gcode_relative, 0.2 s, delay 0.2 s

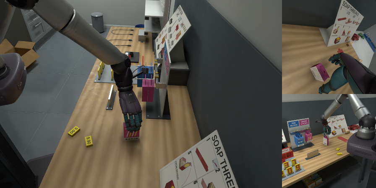R 543 -215 136, -9 14 -99, 20 -97 -16, 90, tips 15 -6 124, 21 99 126, 4 99 125, -13 100 122, -27 97 106. Camera 382 -717 702, 29 72 -63, 94 -34 4

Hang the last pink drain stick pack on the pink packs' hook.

G91 G1 X-3.8 Y-1.2 Z0.5 A2.6 B-4.3 C6.1 S89.4
